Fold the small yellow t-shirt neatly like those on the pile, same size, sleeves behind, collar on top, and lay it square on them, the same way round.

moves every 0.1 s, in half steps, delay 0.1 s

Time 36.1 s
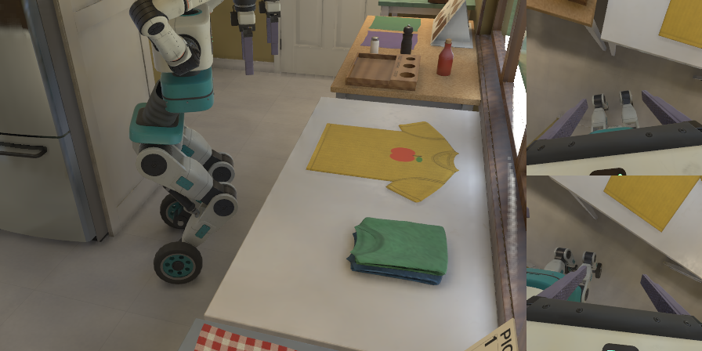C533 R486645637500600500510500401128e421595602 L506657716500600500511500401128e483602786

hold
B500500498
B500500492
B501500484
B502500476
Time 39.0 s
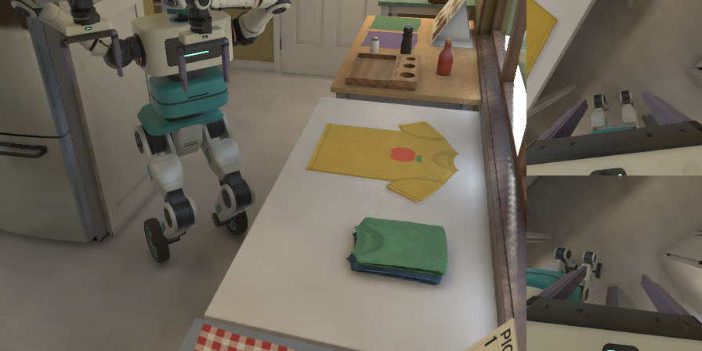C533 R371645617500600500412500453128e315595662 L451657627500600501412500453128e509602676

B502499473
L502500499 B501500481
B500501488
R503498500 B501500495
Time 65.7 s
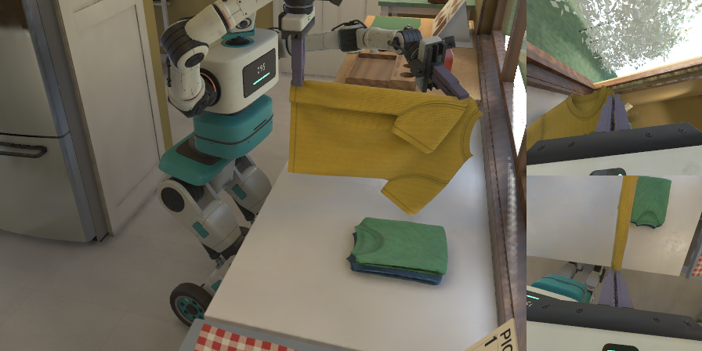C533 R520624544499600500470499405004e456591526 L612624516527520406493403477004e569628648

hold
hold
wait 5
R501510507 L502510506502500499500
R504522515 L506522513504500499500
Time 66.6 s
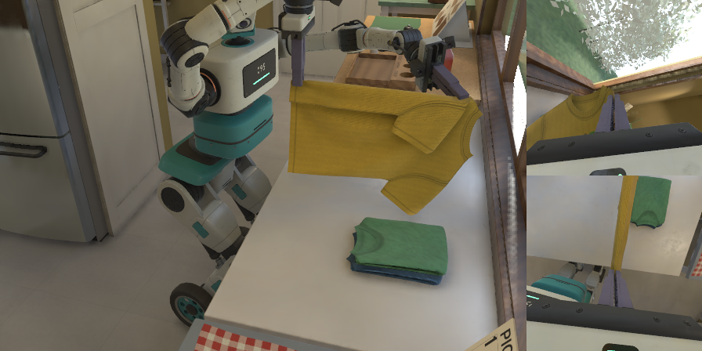C533 R520624544499600500470499405004e456591526 L612624516527520406493403477004e569628648

R508534522 L508534522507502499500
R509542526502500499500 L510542528509502498500
R510546531 L510546531509502498500
R509546532 L509544529510502497500
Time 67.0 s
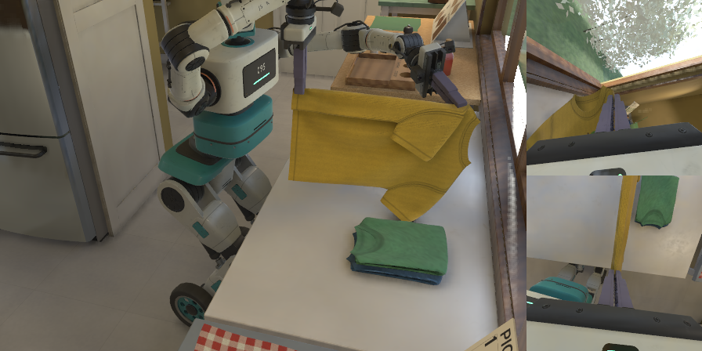C533 R522632550500600500470500405004e457592524 L614632521527525407491405472004e572630653

R510544534 L510544531510502497500
R511544532e508500501 L511544532512500498500
R511544532e508498504 L511544532512500498500
R510542534 L510542534510502497500
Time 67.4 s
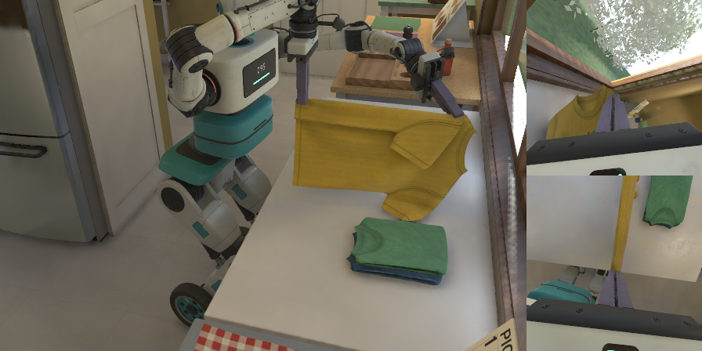C533 R524642557500600500470500405004e459593524 L616642528526532409489407464004e575632660

R511540535 L511542535509502498500
R511540535 L513540534509502498500
R511540535 L511538535512502498500
R512538537 L511540535513502497500
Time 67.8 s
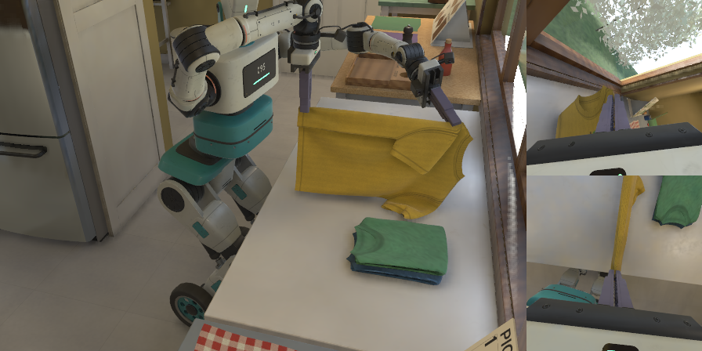C533 R526652565500600500470500405004e463593525 L618651536526538411487411457004e578635666

R514538538 L512540537513502497500
R512538539e524496514 L514540538514502498500
R512536539e524494516 L514536538513502497500
R512536539e527496517 L513534541513502497500
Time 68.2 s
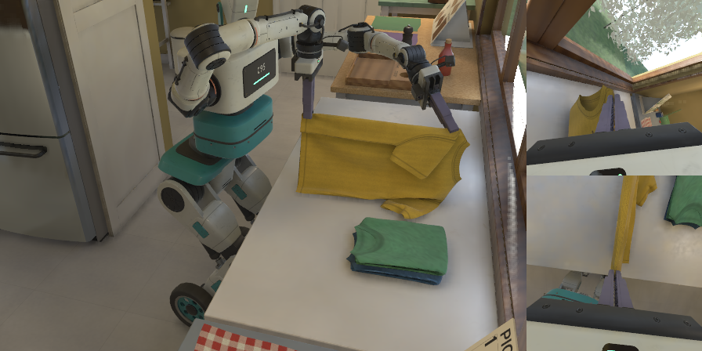C533 R529660573500600500470500405004e469593527 L621660544525547415484416449004e579636672

R513536541 L513536541513502497500
R513534541 L513536541513502497500
R513534541 L513536541514502498500
R513536541 L513536541514502498500
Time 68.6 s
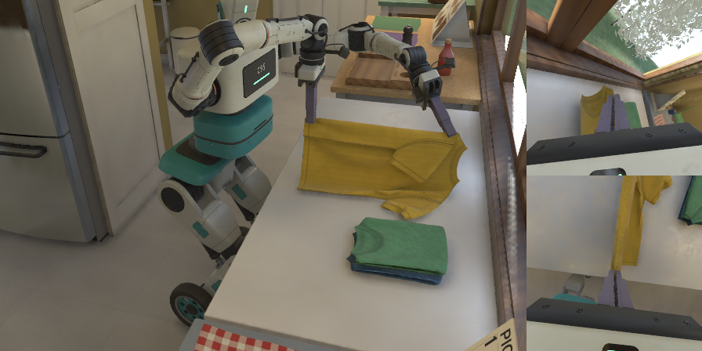C533 R532668582500600500470500405004e476592532 L624668554525554420481421441004e580638677

R515536542 L513536541513500497500
R515534542 L513536541513500497500
R513534541e532500528 L516536541513502497500
R513536541e532500528 L515536540513502497500
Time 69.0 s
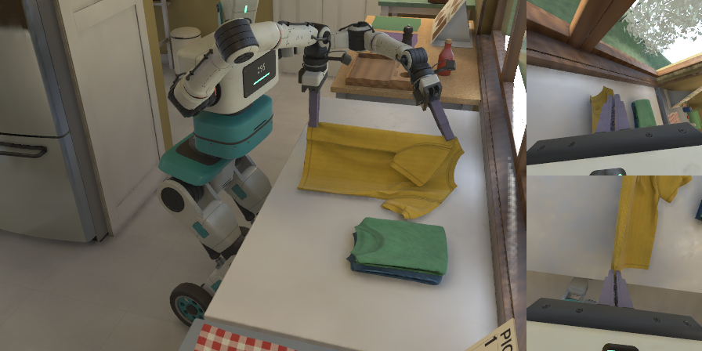C533 R535676592500600500470500405004e484593537 L627676563526561425480428434004e581639682

R515536540e533504527 L513536541513502497500
R514536538e533506527 L512534539513502497500
R512536539 L515536540513500500500
R513536541 L513538541513500500500
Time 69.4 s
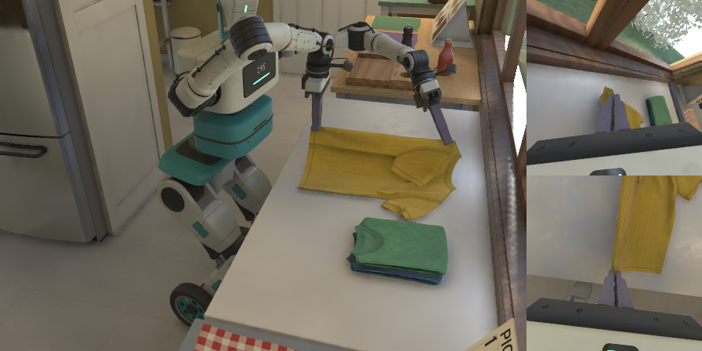C533 R538684601500600500470500405004e492594544 L629684572526568431477435427004e581640686

R513536541 L513538541512502498500
R513536541 L515536540513502497500
R514534538 L514536538513500497500
R512536539 L513536541512500498500
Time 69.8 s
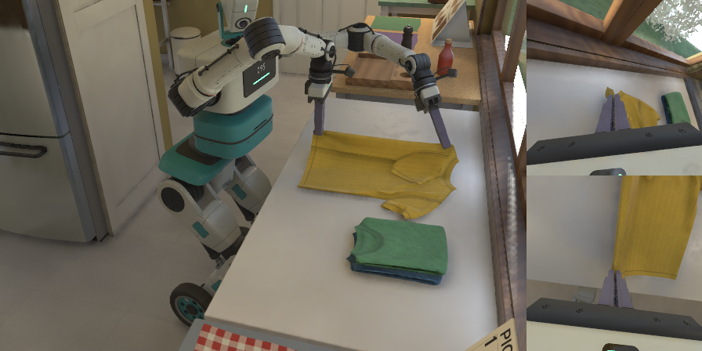C533 R540693610500600500470500405004e500597552 L632692581526574438476442422004e581641690

R513536541e526512538 L513536541512500498500e499500514
R513536541e526514541 L514536538512502498500e499498511
R513536541e526518538 L514536538512502498500
R512536539e525520536 L513536541512500498500
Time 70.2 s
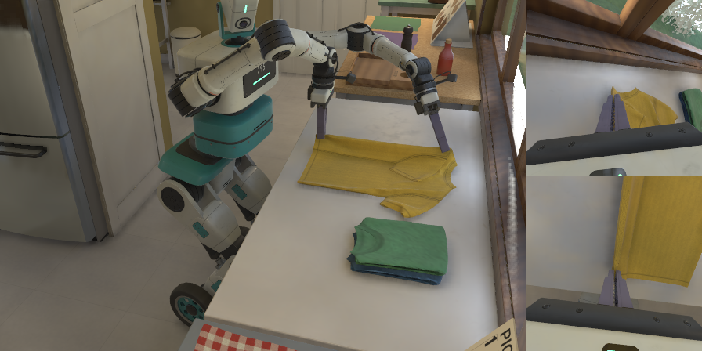C533 R543701619500600500470500405004e507601561 L635701590526578444474450418004e581642693

R511532535e520520533 L512532537512500498500
R510526531 L510528531510500497500
R509520524 L509522524509500498500
R506514516 L506514516
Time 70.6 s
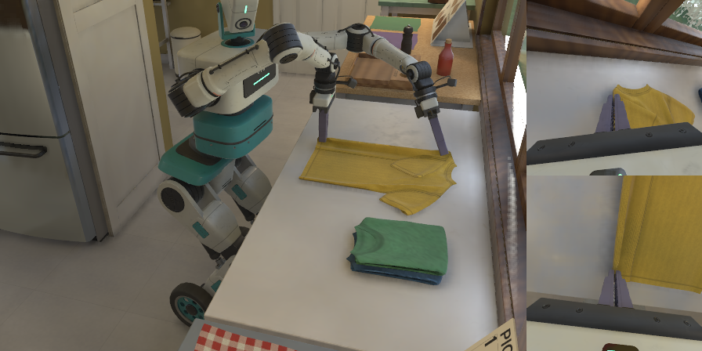C533 R546708627500600500470500405004e511605568 L638708598528582450473457414004e580643695

L502508509
R501502502
hold
hold
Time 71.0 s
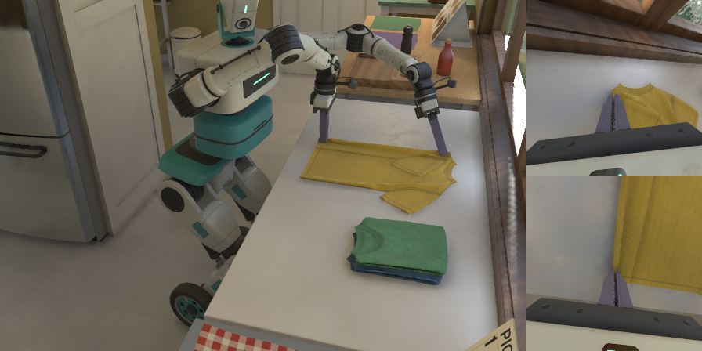C533 R546709628500600500470500405004e513607570 L638709599527583451473458414004e580644696

R497500500500500500510 L500500500500500500510
hold
R500500500
hold
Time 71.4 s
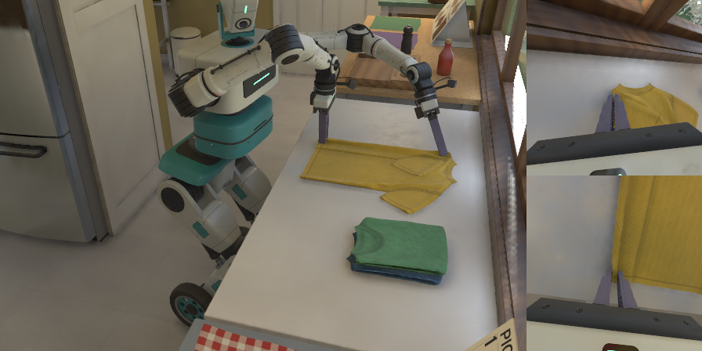C533 R546709628500600500470500405014e513607570 L638709599527583451473457414004e580644696

hold
hold
R500500500500500500508 L499500498500500500509
hold
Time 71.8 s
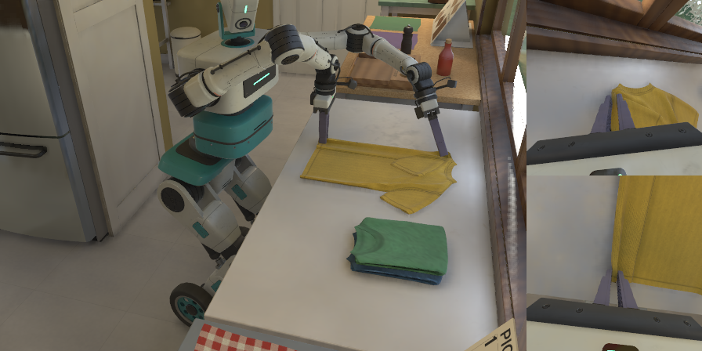C533 R546709628500600500470500405021e513607570 L638709599527583451473458413022e580644696

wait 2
R500498500 L500498500
R500484500 L497486505502500499500
R499468498500500500503 L493470511504500499503
R498448494 L490446503509502498500
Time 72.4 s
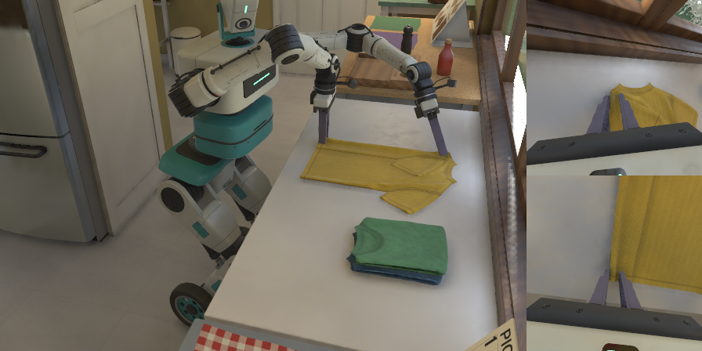C533 R546708628500600500470500405022e512606570 L638708600528583451473458413023e580643697

R497440487500500500505e477470482 L489430491510502497504
R493456482 L485446482512504495500
R491480476 L482472476512508495505
R491494471 L477490467512512495500
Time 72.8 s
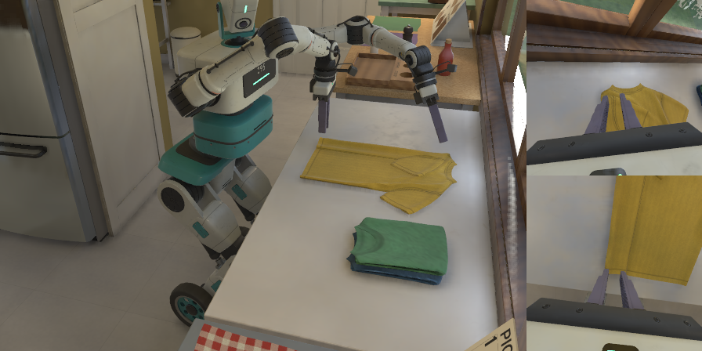C533 R545697626500600500470500405027e508601566 L635695598529585457470465411027e580636694

R489498465 L470496458509514495500
R485500460 L462496448509516495500
R485500458500500500504 L460496442509516495503
R486500452e478492461 L457498437508516494500
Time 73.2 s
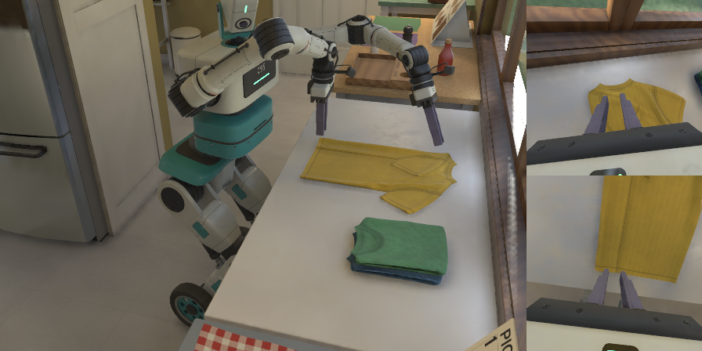C533 R543696618500600500470500405027e505600559 L629694589528588461460473412028e580634685

R483500449500500500505e475490461 L453498432508516494500
R482500447e474494459 L452498430509516495500
R481500446e471498459 L449500430509516495500
R482500447e472498461 L449500430507516496500
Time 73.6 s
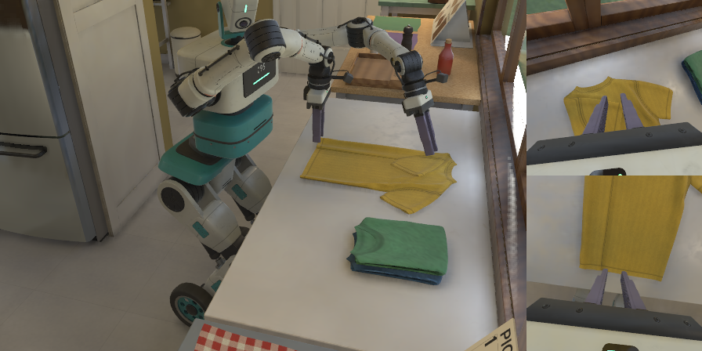C533 R539696607501600501470501405032e500598550 L619693574527589464448481417031e578632670

R482500450e471498462 L451500432507514496503
R483500452e472500463 L453500435508514494500
R484502453498500501503e472502466 L456502438508516494504
R484506456e476504471 L459506445508516494500
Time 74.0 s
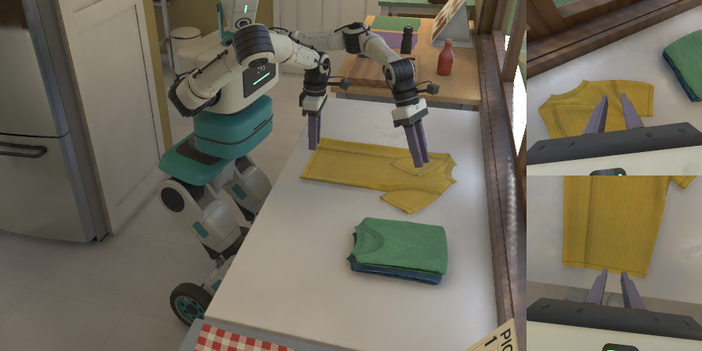C533 R535696595501600501470501405032e493598540 L608693559525591466438489422034e573631654

R485512460498500501504e478506471 L460516450506514495500
R486524462e484510474 L463528450503514495500
R489536462e488512476 L463538453503514495500
R489540468 L468542459505512493503
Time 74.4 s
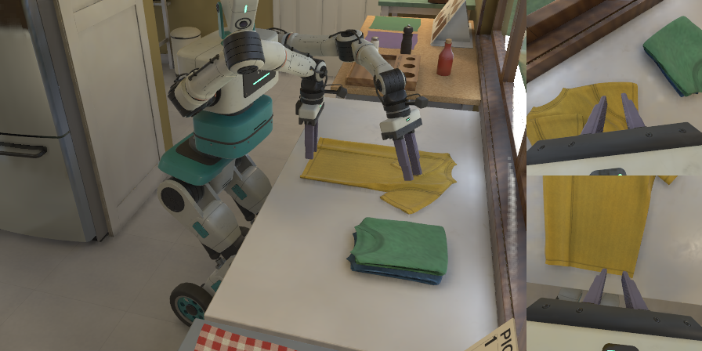C533 R532699586500600500470500405036e488599534 L599697547525591468429495430035e566634642

R490536472500500500500 L473540465503510495500
R492528478 L478534474503508497500
R496520485 L486522483500506497500
R498510494 L492510491
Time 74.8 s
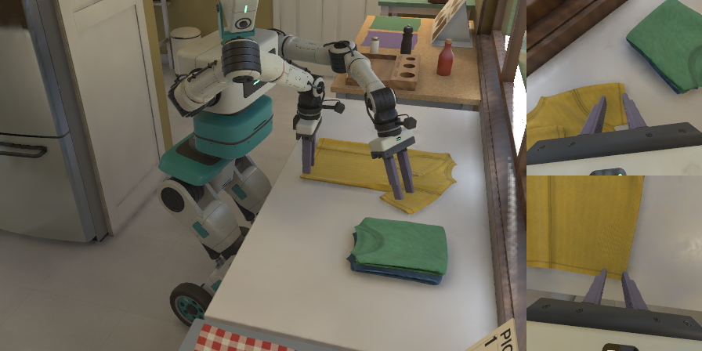C533 R530707579500600500470500405036e487603529 L593705539526592469424500435038e560639633

L499502498500500500500
hold
hold
R500500500
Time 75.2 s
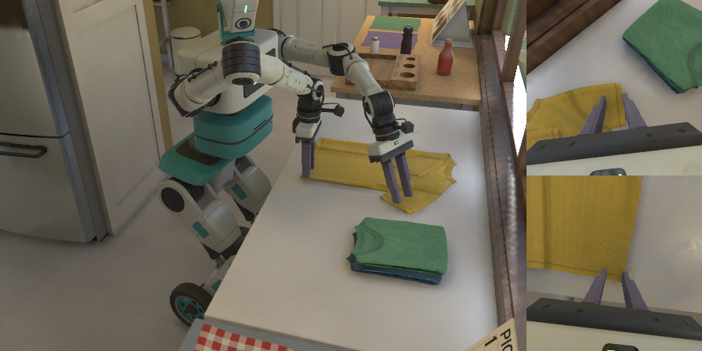C533 R530708579500600500470500405036e487603529 L592707538526591469423500436038e559640632

R500502500 L503502500
R501504502 L505504503
R501504502 L504506505
R500504500 L504504505
R500506500
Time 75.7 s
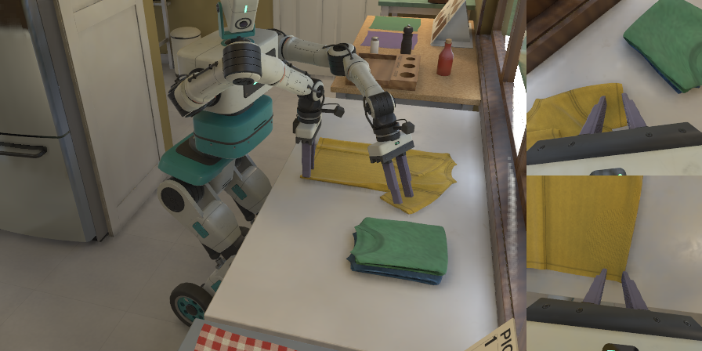C533 R530709579500600500470500405036e488604529 L593708538526591469423500436038e559640633

R498506501 L502504499
R500504500 L500506500
R500504500 L500508500
R500504500 L500508500
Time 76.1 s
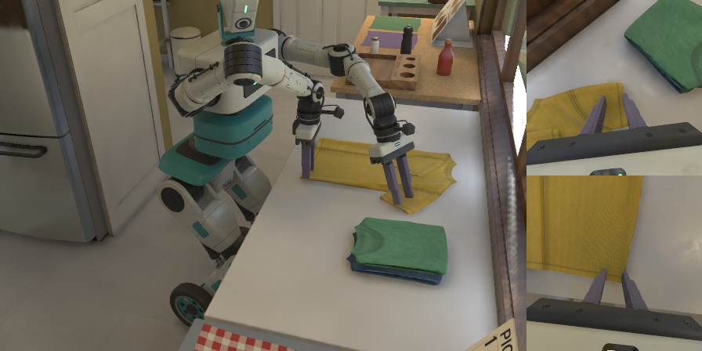C533 R530710579500600500470500405036e488604529 L593708538526591469423500436038e560640633

R500504500
L500502500
R500504500 L500504500
hold
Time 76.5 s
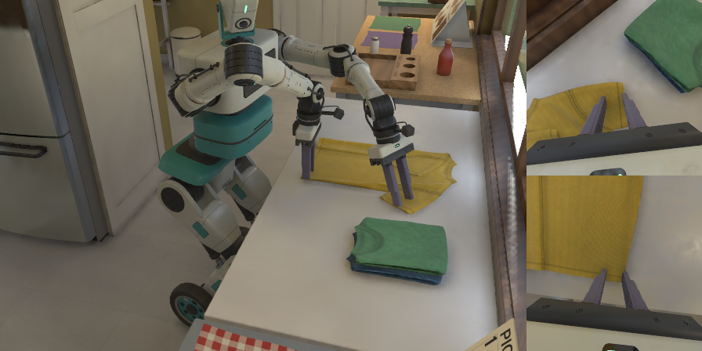C533 R530710579500600500470500405036e488604529 L593709538526591469423500436038e560641633

L500504500
R500502500 L500504500500500500497
R500504500 L500504500
L500506500
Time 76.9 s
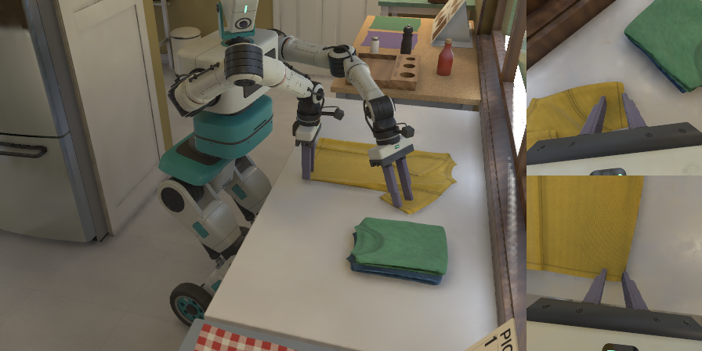C533 R530711579500600500470500405036e488604529 L593710538526591469423500436038e560642633

R500502500 L500506500
hold
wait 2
L500506500500500500503
hold
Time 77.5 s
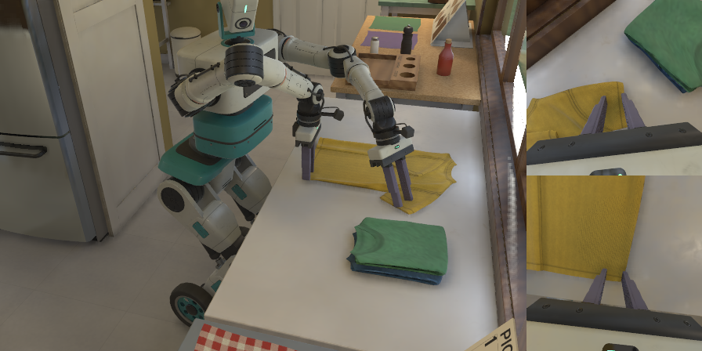C533 R530711579500600500470500405036e489605529 L593710538526591469423500436035e560642633

hold
R500502500500500500497
R500504500 L500506500502500499497
R500504500
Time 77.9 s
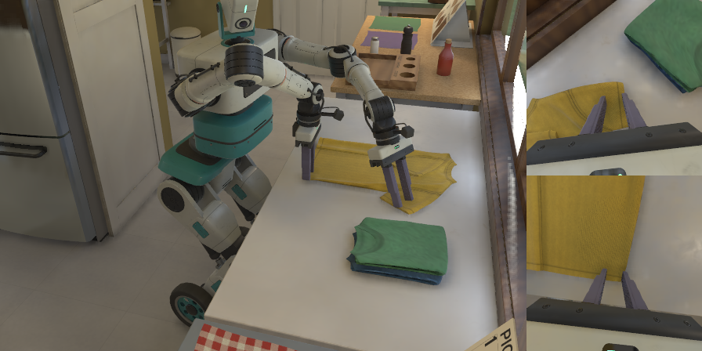C533 R530711579500600500470500405036e489605529 L593710538526591468423500436037e560642633

R500504500 L500506500501500502500
R500506500
hold
L501508502
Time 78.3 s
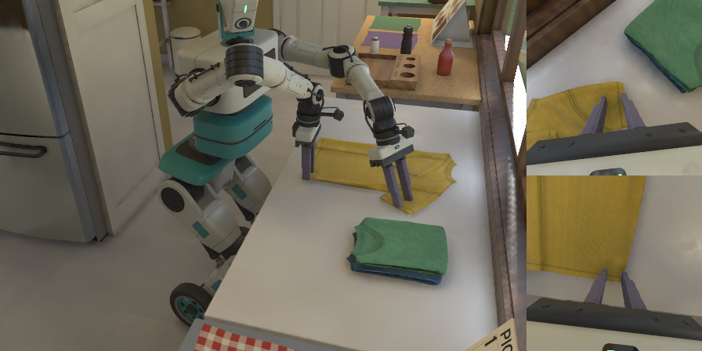C533 R530711579500600500470500405033e489605529 L593710538526591469423500436035e559642632

hold
R500506500500500500503
hold
L501510502
hold
R500504497501500502495 L501508502502500499496
R500506497
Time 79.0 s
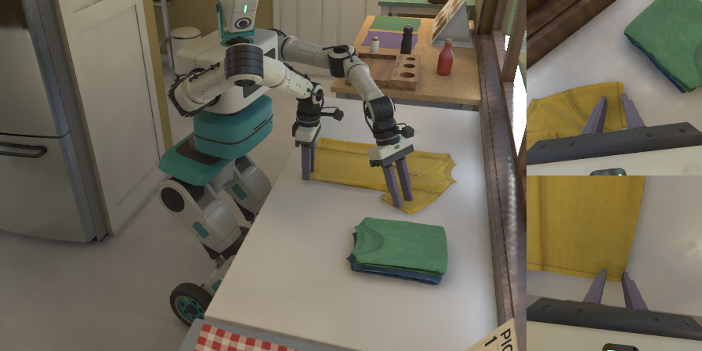C533 R530711579501600500470500405035e489605529 L593710538526591468423500436035e560642633

hold
L501510502
R500506500
hold
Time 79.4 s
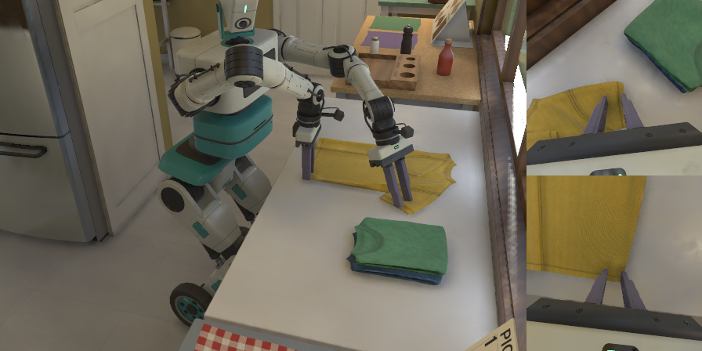C533 R530711579500600501470501405031e489605529 L593710538526591468423500436031e560642633

R500506500500500500496 L501510502501500502495
hold
hold
L501508502
R500506500500500500495 L501508502503500500496
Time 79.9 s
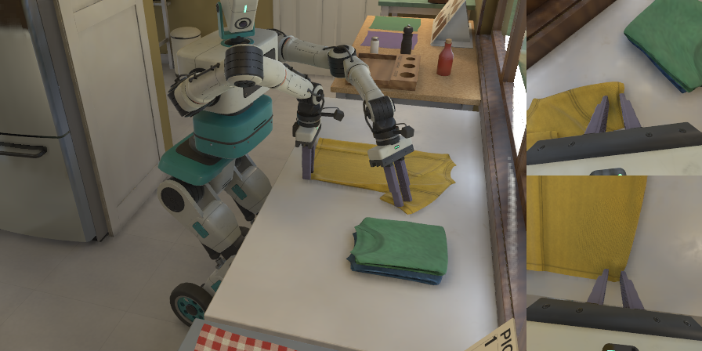C533 R530711579500600501470501405027e489605529 L593710538526591468423500437026e560642633

L503508503
hold
hold
R500506500498500501496 L501508502500500500496
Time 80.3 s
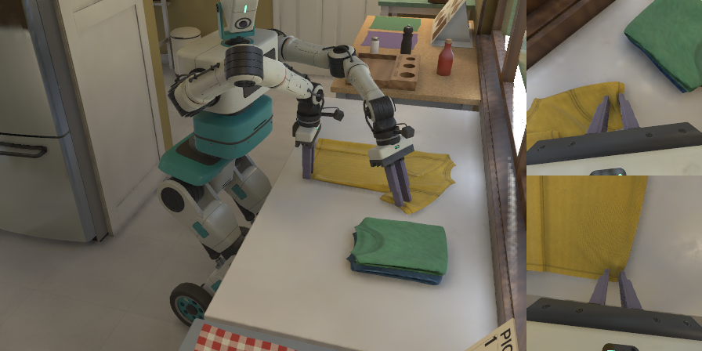C533 R530711579500600501470501405023e489605529 L593710538526591469423500437023e559642633

hold
hold
R500506500 L501506502
R500506500500500500495 L501508502503500500496
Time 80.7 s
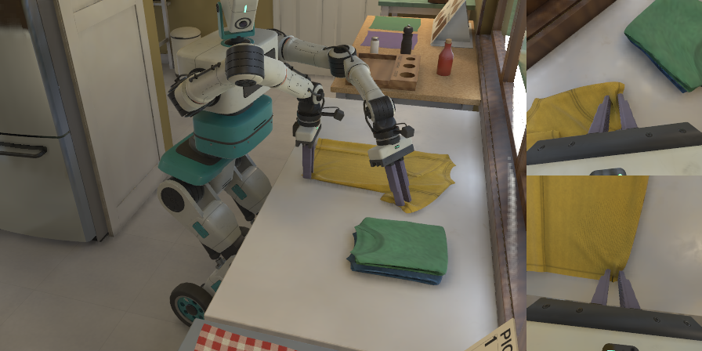C533 R530711579500600500470500405019e489605530 L593710538526591468423500437019e560642633

L503508503
R500508500
hold
R500506500501500502496 L501508502500500500496
hold
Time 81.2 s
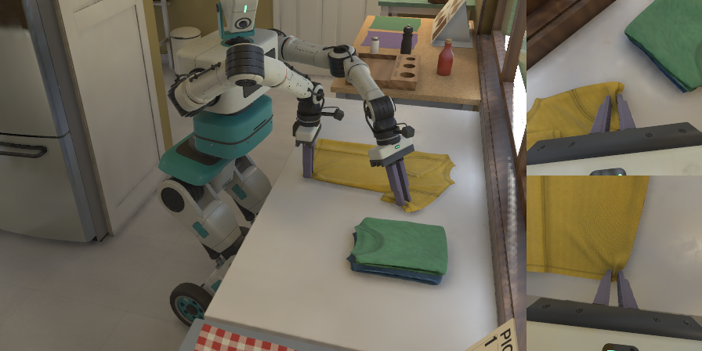C533 R530711579500600500470500405014e489605530 L593710539526591469423500437015e560642633

hold
L501510502
R500508500500500500497 L501510502503500500497
hold
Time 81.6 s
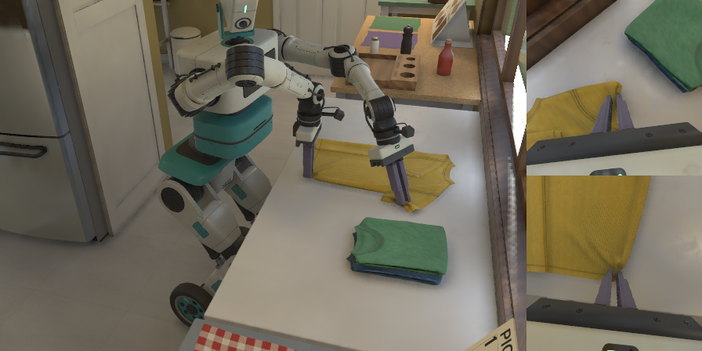C533 R530711580500600500470500405011e489605530 L593710539526591468423500437011e560642633

L501508502
L501510502
R500506500500500500497 L501510502500498500497
hold
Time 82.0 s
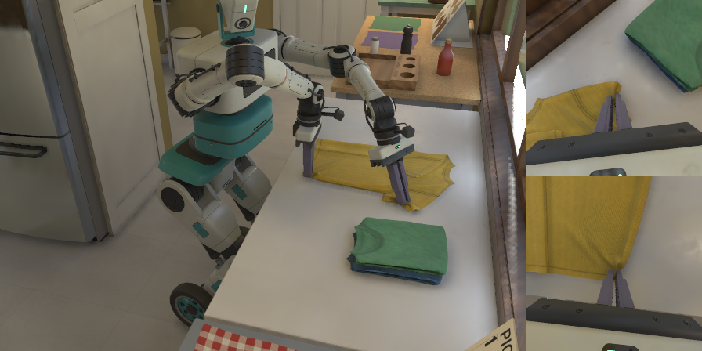C533 R530711580500600500470500405007e489605530 L594710539526591469422500437008e560642633

R500508500500498500504 L501508502
hold
R500506500500500500495
L503510503503500500490
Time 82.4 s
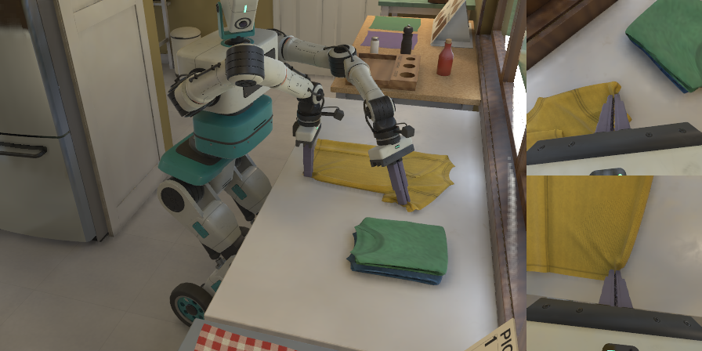C533 R530711580500600500471500404003e489605530 L594710539526591468423500436004e560642633

R501508502
hold
L501508502
hold
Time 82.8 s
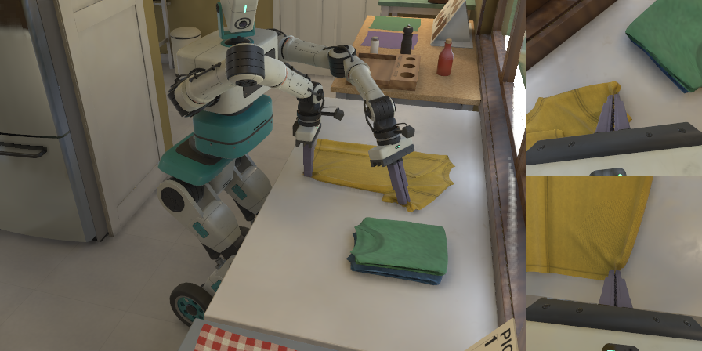C533 R530711580501600500470500405002e490605530 L594710539526591469423500436003e560642633

hold
hold
R500506500
hold
R500508500
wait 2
Re504516492
Re504538476
R500508500501500502500e503554466
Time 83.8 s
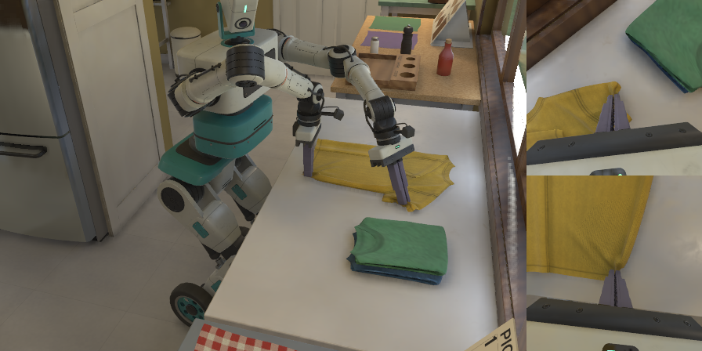C533 R530711580501600500470500404002e489606529 L594710539526591469423500436003e560642633

Re503558466
Re502558472
Re502562475
R500504500498500501500e506546485 L503502503498500501500
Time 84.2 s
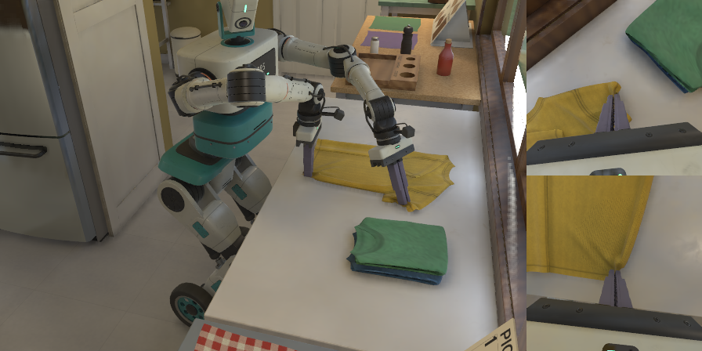C533 R530711580500600500470500404002e490617522 L594710539526591469423500436003e560642633

R500498500497500503500 L503492503496500501500
R501494502494500505500 L502478506490498501500
R500490503491500505500 L501466507486496499500
R501488504491500505500 L503462510486492499500
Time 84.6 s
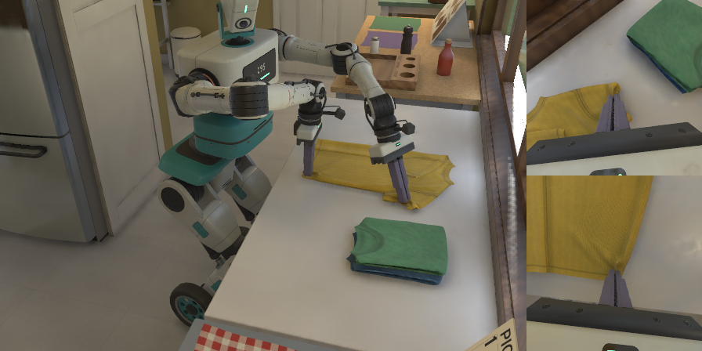C533 R530711580498600498470497405002e492622521 L594708539527590465424498436003e563640637

R501488504491500505500 L504464515486490499500
R503488503491500505500 L507466520486488499500
R502490506491500505500 L508468525487484500500
R502490509491502505500 L507470528489480499500
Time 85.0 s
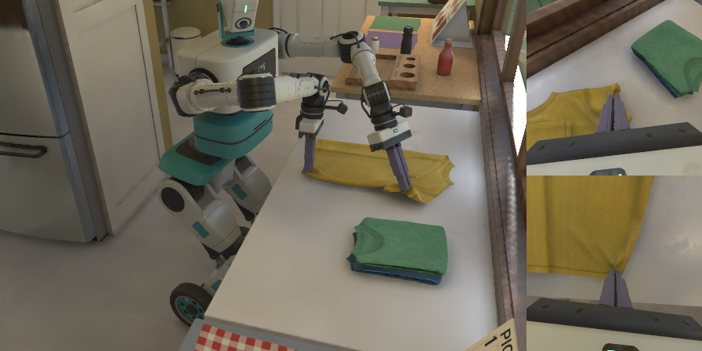C533 R530708581494599491471490405002e496619526 L595700543531585458428492431003e569634646

R504490507490500503500 L510474531489478499500
R504492507491500505500 L511476535489478499500
R503494510491500505500 L512478537490476501500
R503494510491500505500 L514482538490472501500
